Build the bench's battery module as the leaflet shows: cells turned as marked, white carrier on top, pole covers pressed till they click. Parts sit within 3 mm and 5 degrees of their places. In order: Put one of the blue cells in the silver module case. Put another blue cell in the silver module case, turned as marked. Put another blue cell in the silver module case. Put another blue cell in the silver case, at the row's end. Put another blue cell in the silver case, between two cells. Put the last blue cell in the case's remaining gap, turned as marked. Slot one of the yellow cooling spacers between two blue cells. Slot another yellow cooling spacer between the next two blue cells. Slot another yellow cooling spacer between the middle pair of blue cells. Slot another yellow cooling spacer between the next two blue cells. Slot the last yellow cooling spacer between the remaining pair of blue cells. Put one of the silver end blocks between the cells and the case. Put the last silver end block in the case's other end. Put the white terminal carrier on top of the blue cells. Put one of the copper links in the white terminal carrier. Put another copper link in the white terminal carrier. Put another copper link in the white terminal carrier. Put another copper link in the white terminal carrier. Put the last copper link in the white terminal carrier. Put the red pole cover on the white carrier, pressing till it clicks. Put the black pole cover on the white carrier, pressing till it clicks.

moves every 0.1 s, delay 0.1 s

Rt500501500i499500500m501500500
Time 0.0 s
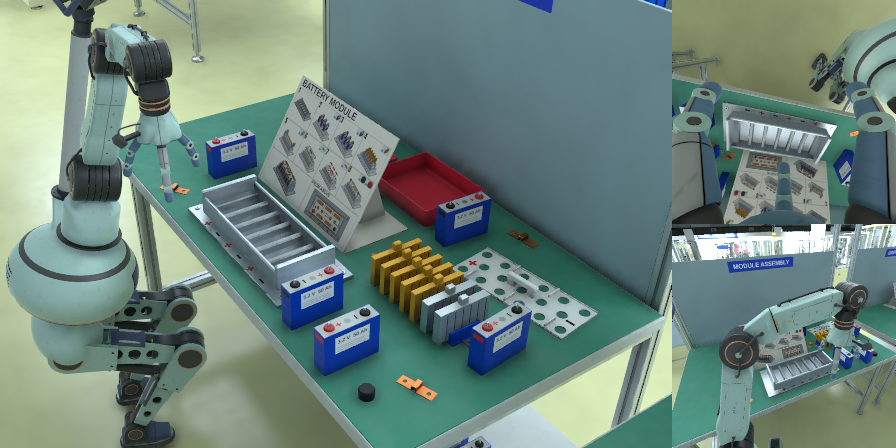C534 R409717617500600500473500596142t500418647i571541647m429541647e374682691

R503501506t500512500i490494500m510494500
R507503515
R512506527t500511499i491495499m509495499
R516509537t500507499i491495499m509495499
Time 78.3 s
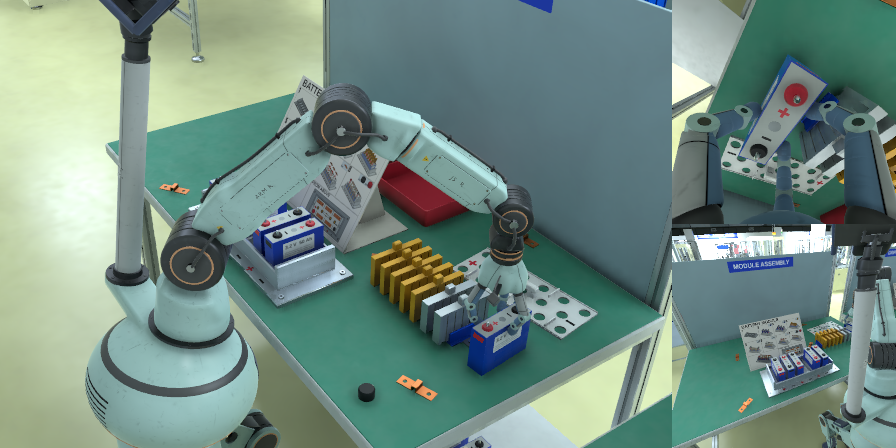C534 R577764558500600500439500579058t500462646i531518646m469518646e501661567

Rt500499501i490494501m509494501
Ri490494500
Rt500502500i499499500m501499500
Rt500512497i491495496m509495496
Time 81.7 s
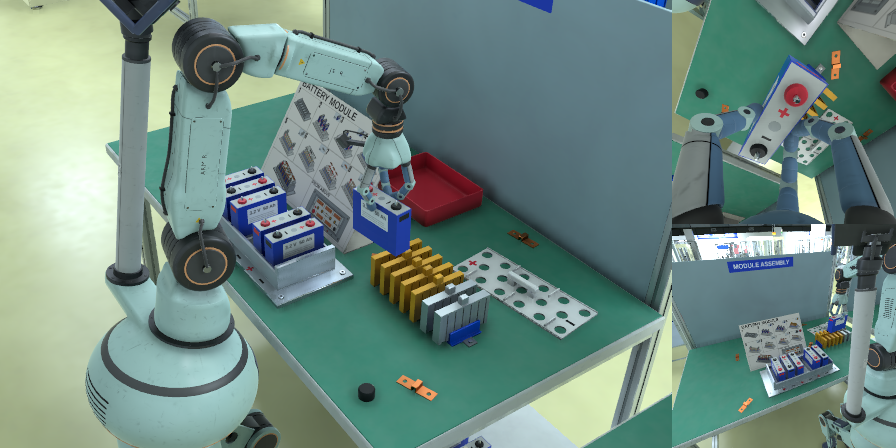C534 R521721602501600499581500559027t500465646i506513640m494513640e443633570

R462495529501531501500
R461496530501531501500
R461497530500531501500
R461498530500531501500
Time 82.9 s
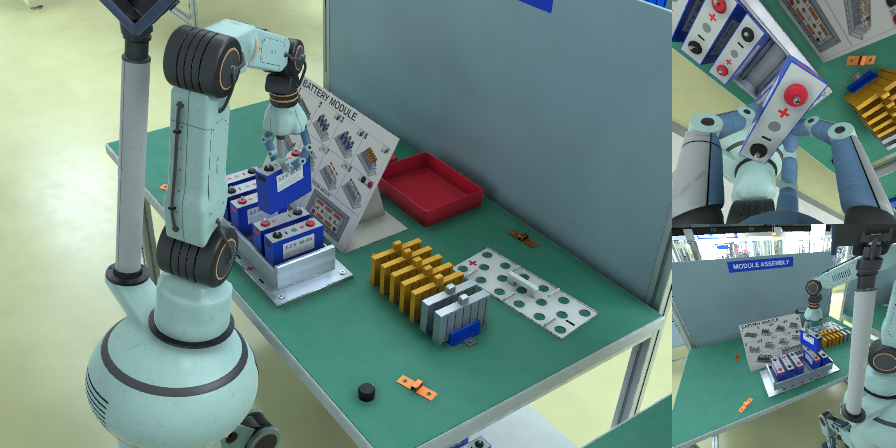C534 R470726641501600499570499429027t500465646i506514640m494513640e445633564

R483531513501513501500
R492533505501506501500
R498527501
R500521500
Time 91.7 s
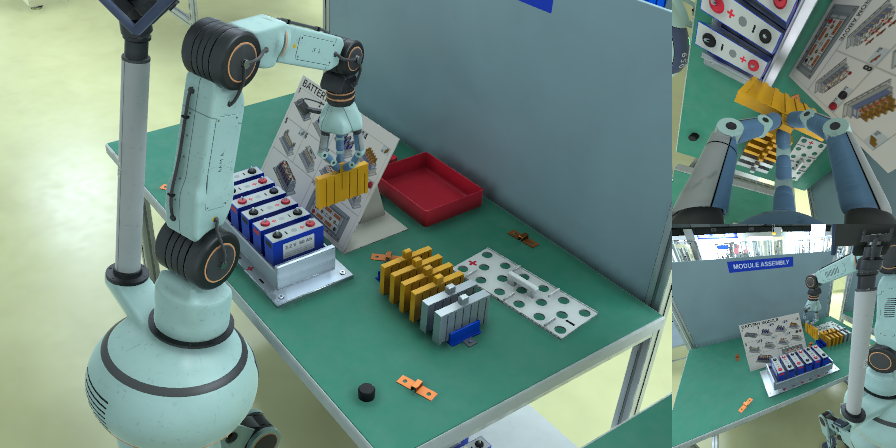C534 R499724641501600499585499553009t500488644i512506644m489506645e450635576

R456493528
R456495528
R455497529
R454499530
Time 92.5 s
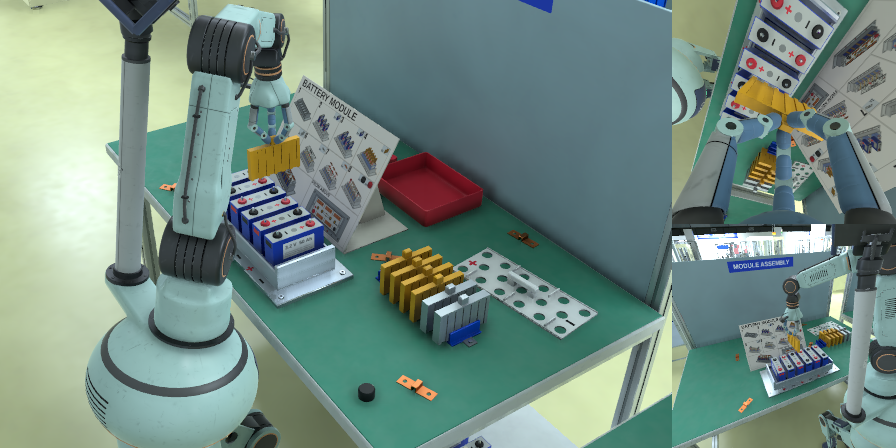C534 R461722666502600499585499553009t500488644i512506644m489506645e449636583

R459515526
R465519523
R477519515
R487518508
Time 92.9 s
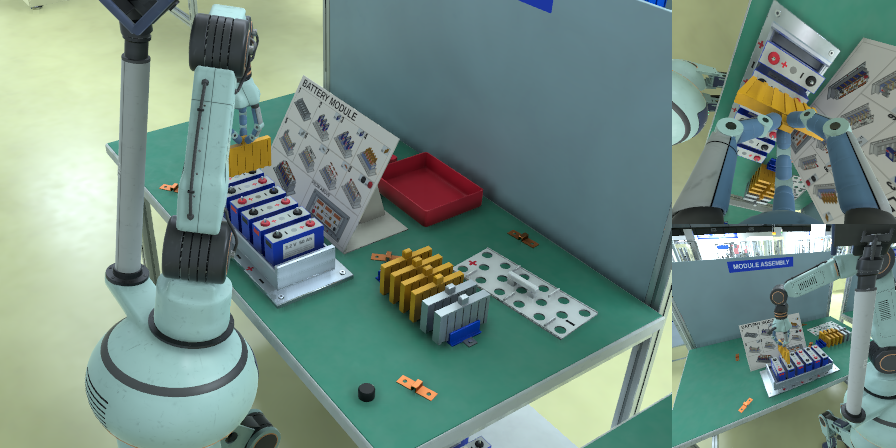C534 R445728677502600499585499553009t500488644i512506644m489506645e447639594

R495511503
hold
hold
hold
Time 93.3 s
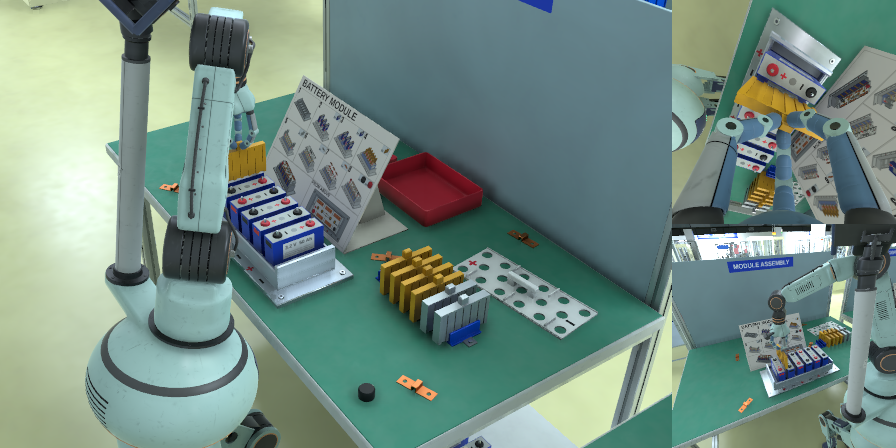C534 R442732678501600499585500553009t500488644i512506644m489506645e446640597

R498502500502501498500t500507497i485496492
R497505500503501495500
R496512499503500494500
R497520498503500495500
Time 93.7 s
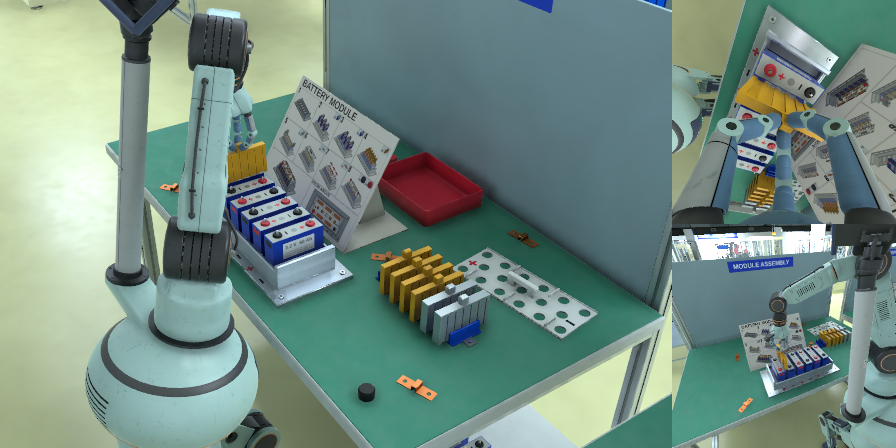C534 R442734678506600502585494552009t500488644i511506644m489506645e446639597

R499527499502500497500
R500529500
R500527500
R499522499
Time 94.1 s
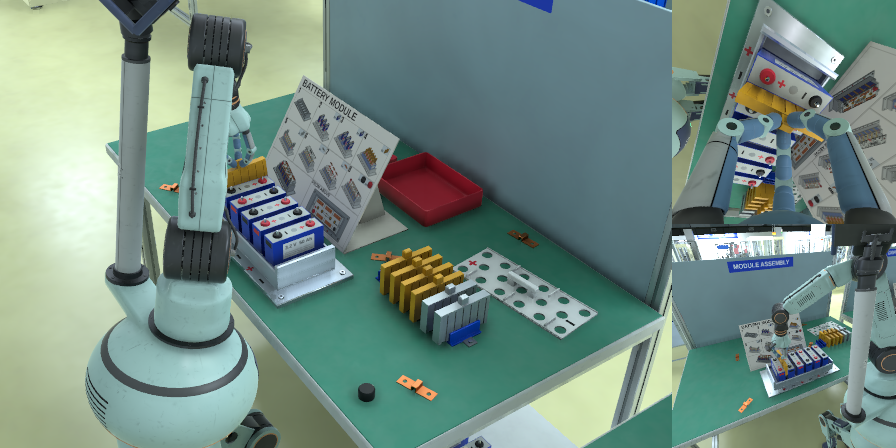C534 R442746678510599504585490552009t500488645i511506644m489506645e445641600

R497515498
R496510497
R498508498500500501500
R502507501499500502500
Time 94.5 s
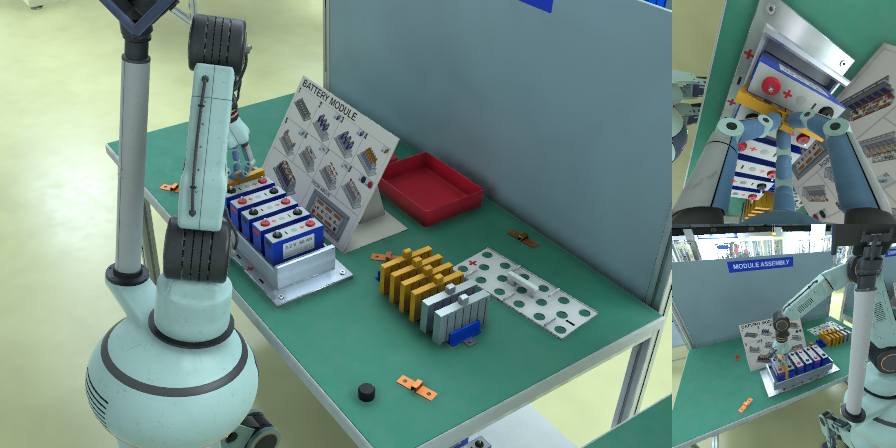C534 R440752677510599504585490552009t500488645i511506644m489506645e445642603

R505507503497500504500t500506497m515495492
R507506505496501506500
hold
R502501501499500501500
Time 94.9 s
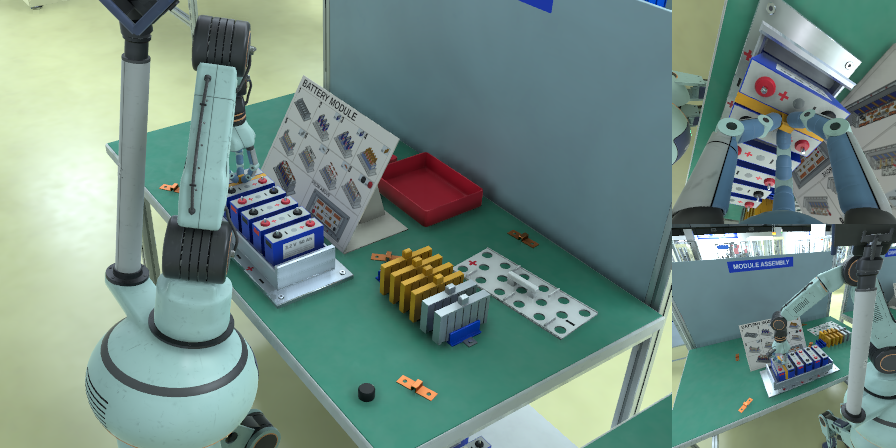C534 R442755679503600500586498552009t500488645i511506644m489506645e446644607

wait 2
Rt500505498i489497495m512496494
Rt500502499i496499498m504499498
Rt500499500i501501500m499501500
Rt500497500i503502500m497502500
Rt500495500i504503500m496502500
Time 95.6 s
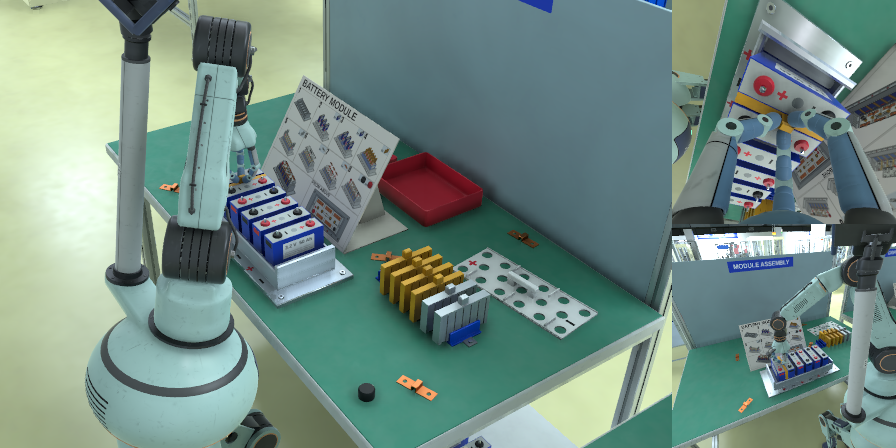C534 R442755679503600499585498552012t500487645i513507645m487507645e446644607

Rt500491501i506504501m494504501
hold
Rt500495501m496503501
Rt500498501i502501501
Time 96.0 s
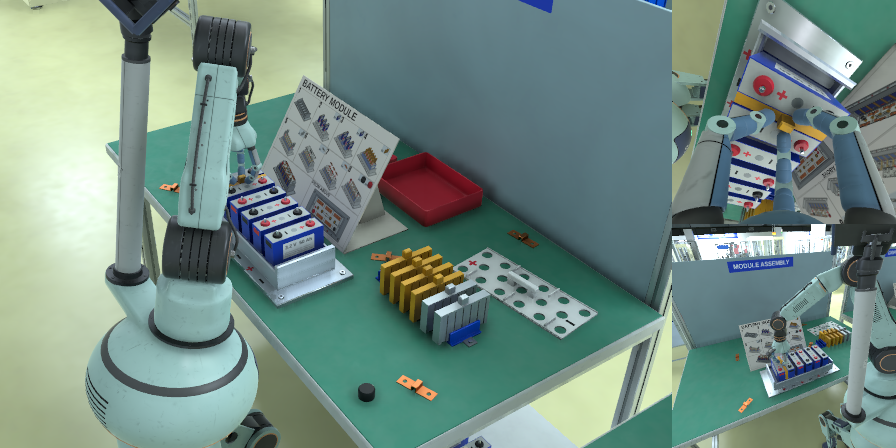C534 R442755679503600499585498552026t500479646i518510646m482510646e446644607

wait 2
R500499500
R500497500t500504500i497498500m503498500
R500489499t500504499i496498499m504498499
R503480498t500503500i497499500m503498500
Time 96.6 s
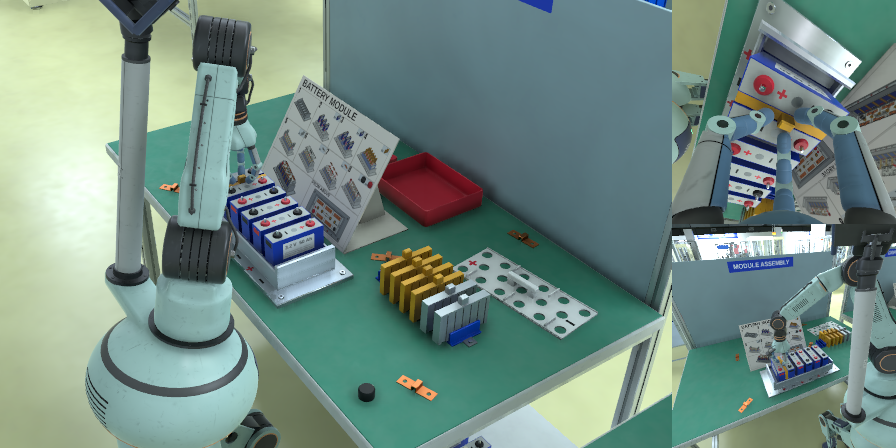C534 R442754678503600499585498552026t500479647i518510646m482511646e446644607

R511474493t500504498i495497498m505497498
R521473486t500499500i501500500m499501500
R531477479t500504499i495497498m505497498
R540483473t500498501i502501501m498501501
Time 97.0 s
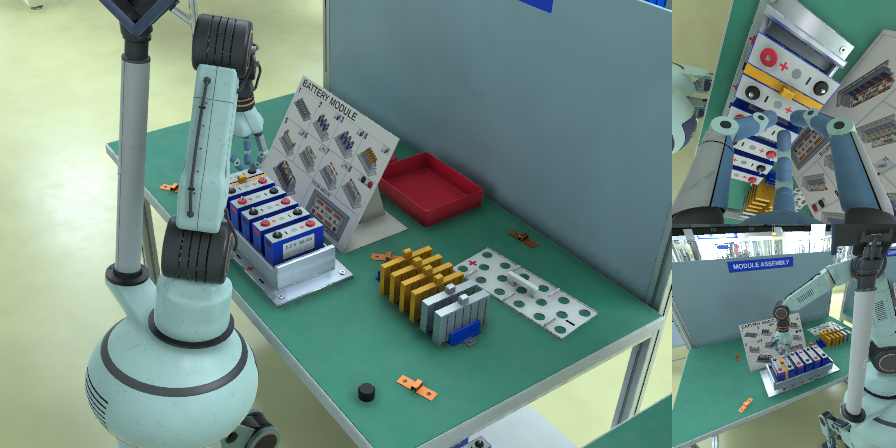C534 R449743674503600500585498552019t500482645i515509645m485509645e448641599

R544489471t500499501
R545494470500499500500
R545497470
R546499469499500500500
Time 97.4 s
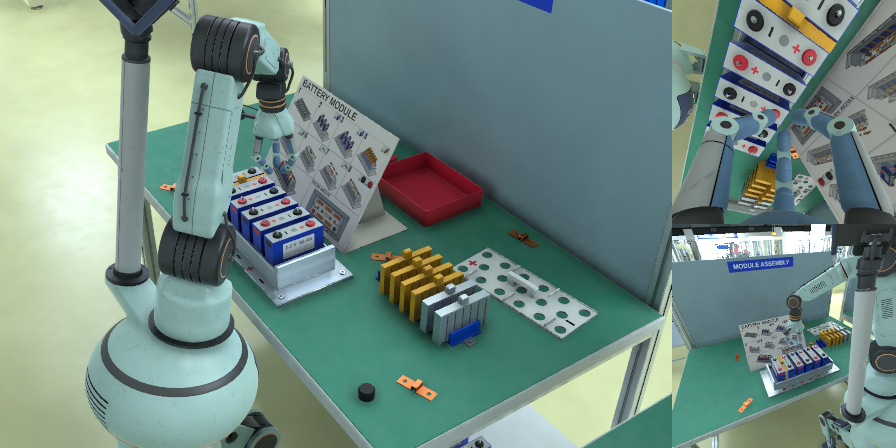C534 R468739661502600501585498553021t500481646i516509646m484509646e450637586

R546502469m500500501
R546504469
R545505470
R546506470
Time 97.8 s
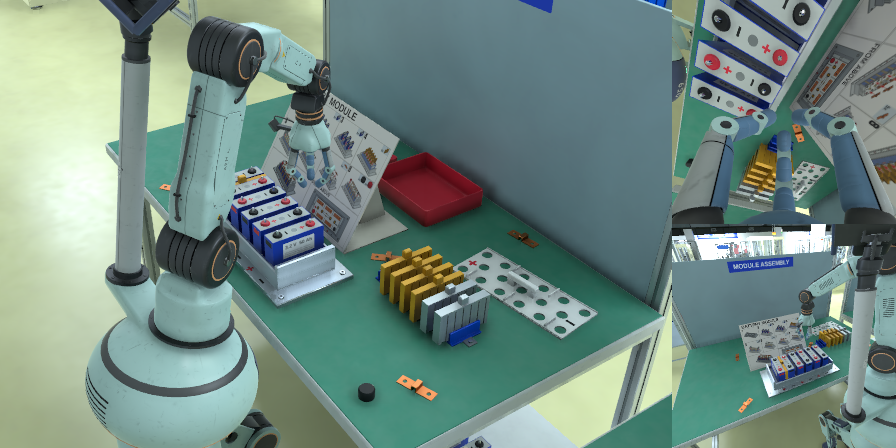C534 R487739647501600500585499553022t500481647i517509646m484509647e451636580

R546508470
R545509470499499499500
R545510470
R546511470
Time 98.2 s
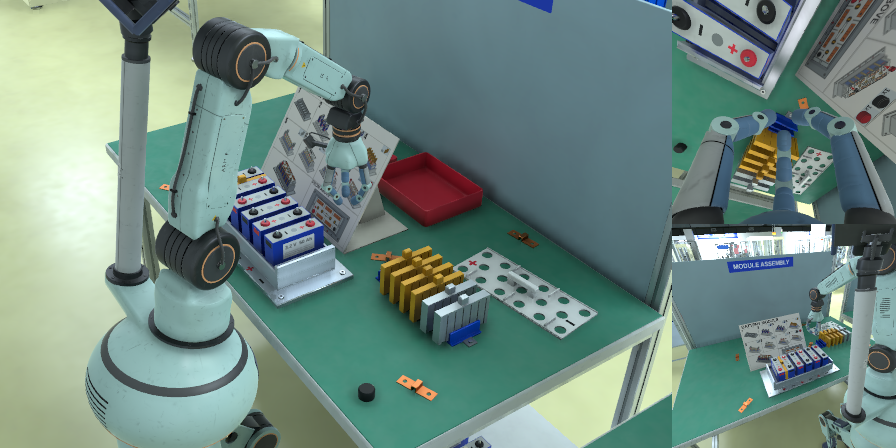C534 R507743633501600500585500553022t500481647i517509646m484509647e454636579

R545513470
R544514471499500500500
R541516473
R536518476
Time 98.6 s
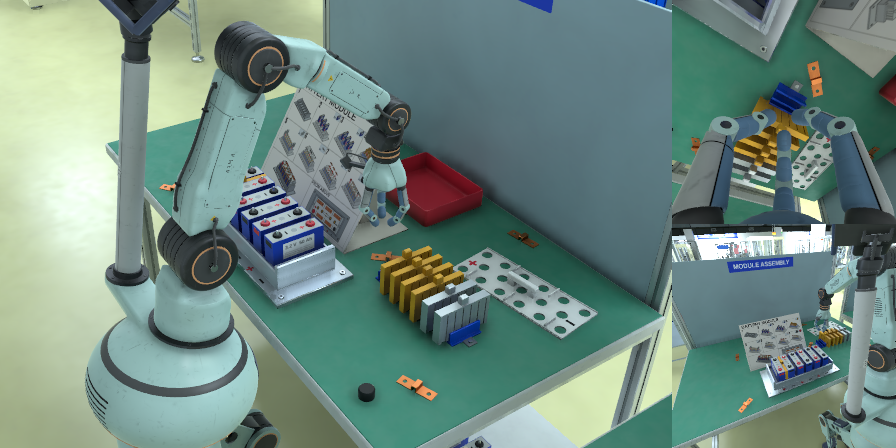C534 R526748620500600500584500554022t500481647i517509646m484509647e462639582

R527518482
R517515489
R508509495
hold
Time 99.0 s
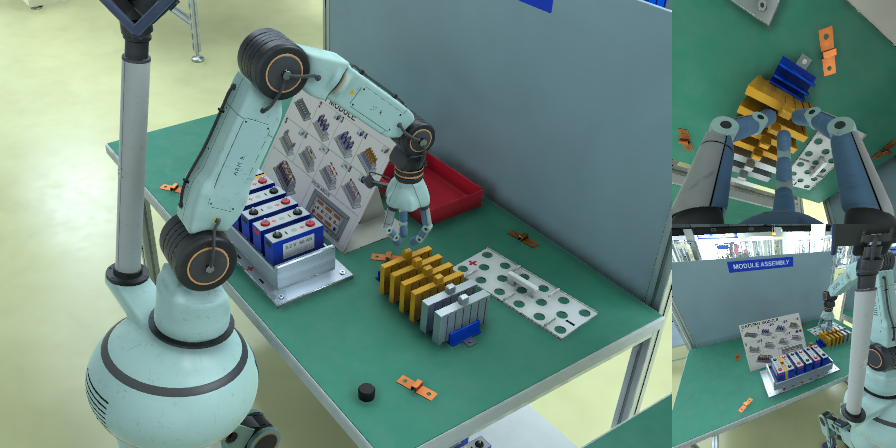C534 R536755613500600499584500554022t500481647i517509646m484509647e471643584

hold
R500501500
hold
R500506500
R500511499
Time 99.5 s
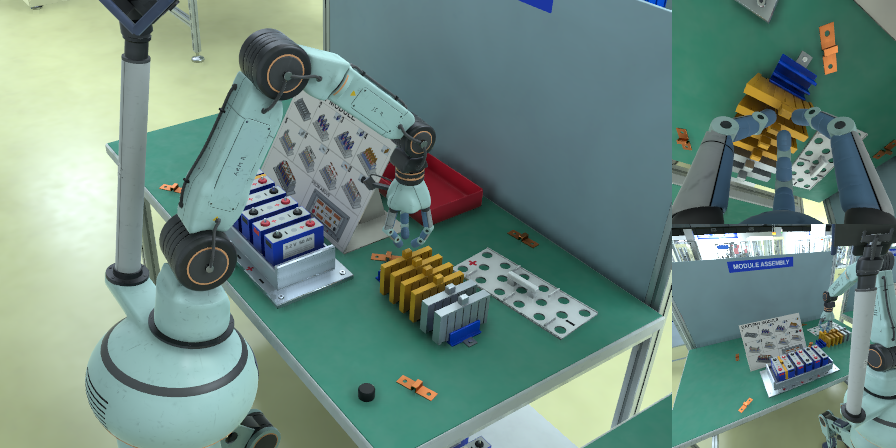C534 R536755613501600499584500553022t500481647i517509646m484509647e471643584

R500513499
R500512500t500501500m501499499
R500511500t500504498i496498498m506497497
R500510500t500502500i498499501m502499500
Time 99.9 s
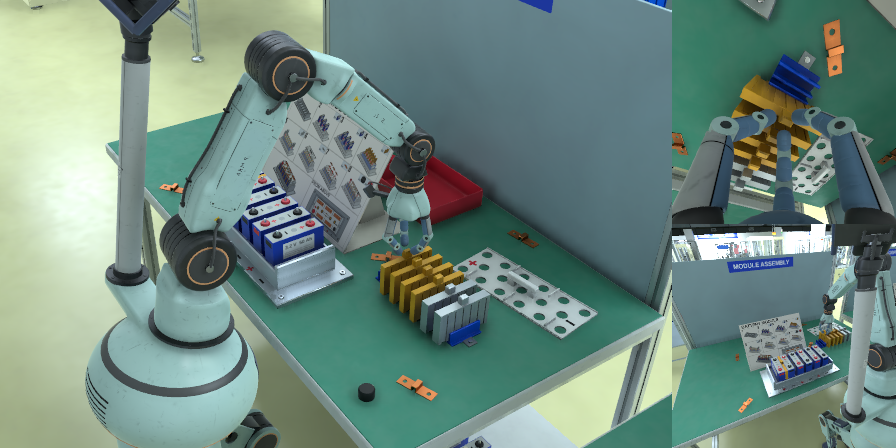C534 R536760613500600499584500553022t500481647i517509646m484509647e474644585

R500506500t500504499i495497498m505497498
Rt500507497i490495495m509494495
R500500500t500501499i498499499m502499499
Rt500503499i494497498m506498498
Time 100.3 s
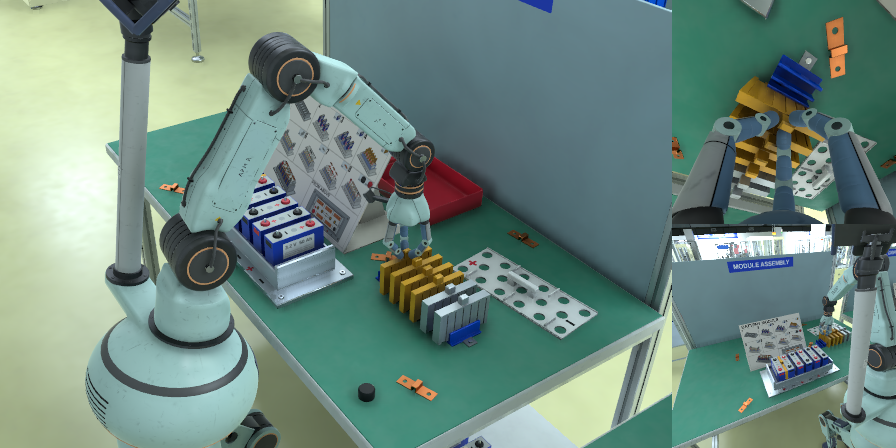C534 R536763613500600499584500553012t500486645i513507645m488506645e475645586

Rt500506497i489495495m511495495
Rt500509496i486493492m514493492
hold
hold
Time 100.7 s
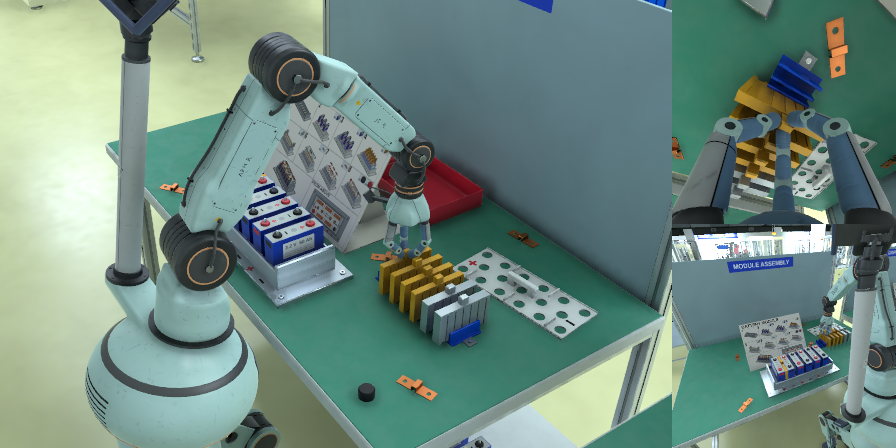C534 R536763613501600499584500553010t500487644i512506645m489505645e475645586

hold
R500490500
R500478500
R498468501
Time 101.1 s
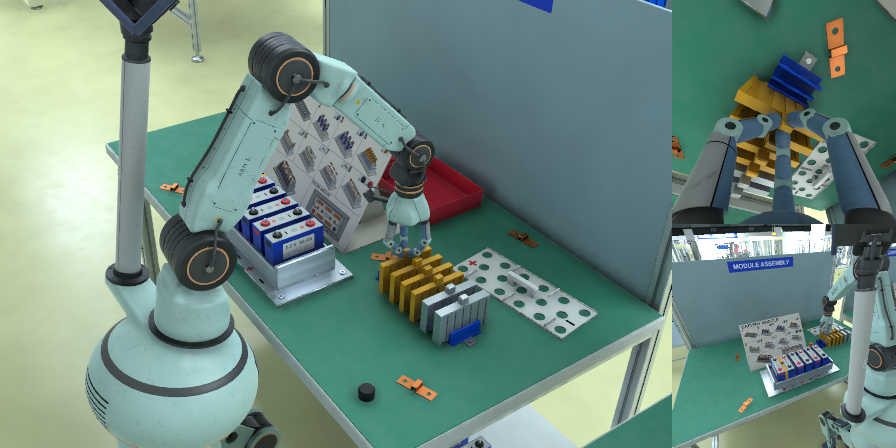C534 R536762613501600499584500554009t500488644i512506645m489505645e474645585

R494462504
R483461511
R473464517
R465468521
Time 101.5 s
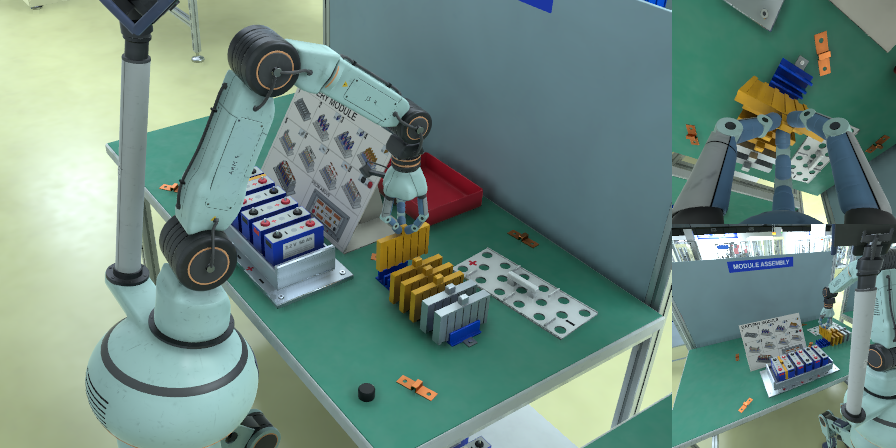C534 R533746615501600499585500553009t500488644i512505645m489505645e465640582

R461473524
R458478525
R457481526501500501500
R455483528
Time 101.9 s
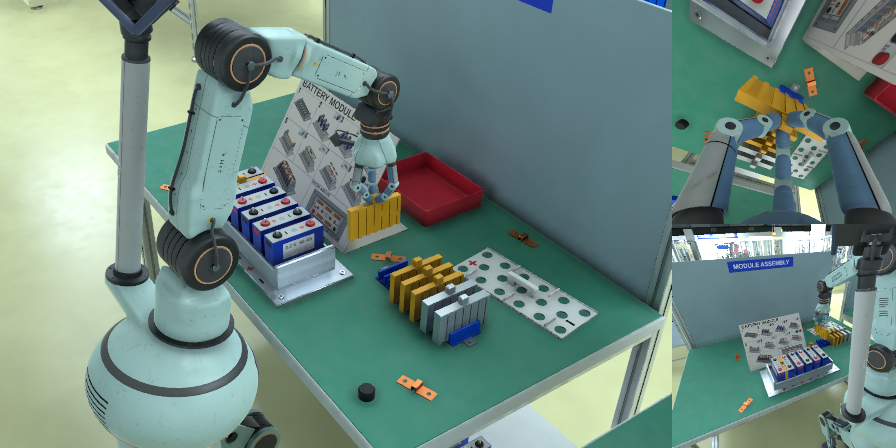C534 R516734625502600499585499553009t500488644i512505645m489505645e453635577

R455486528
R455489528
R454491528
R454492528
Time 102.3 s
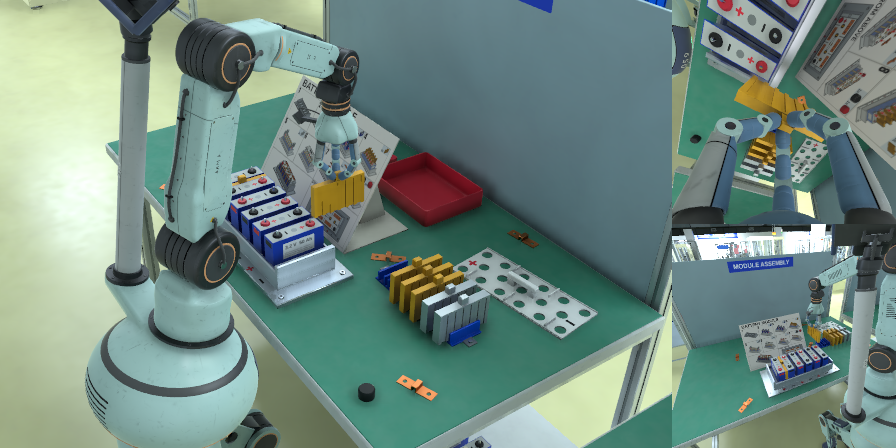C534 R497727637502600499585499553009t500488644i512505645m489505645e448634573

R453493529500499501500
R453496529
R452498529
R453501528501500501500i487495493m514495493
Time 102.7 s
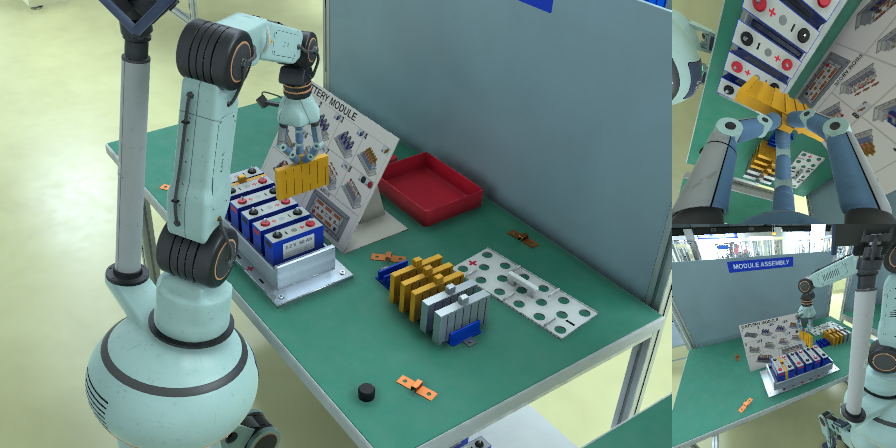C534 R477724650502600499584499554009t500488644i512505645m489505645e448634573

R454504528
R457509527
R462514524
R474517516
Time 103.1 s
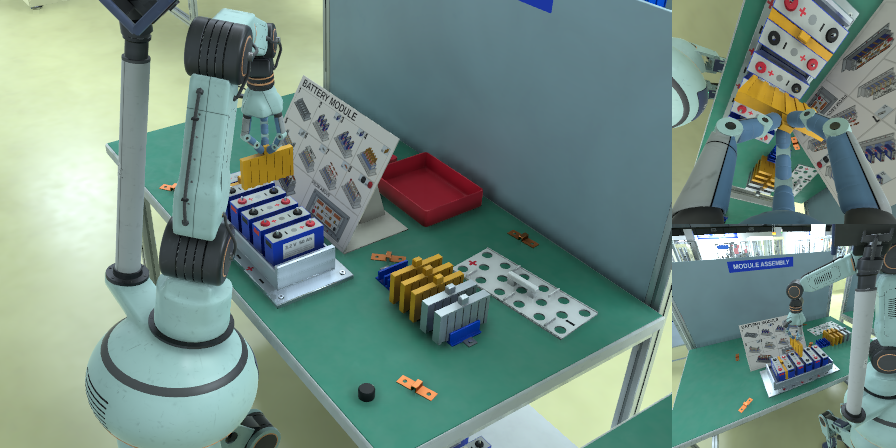C534 R457726662502600499584499554009t500488644i512506645m489505645e448635581

R485517508
R494510503
R499504501
hold
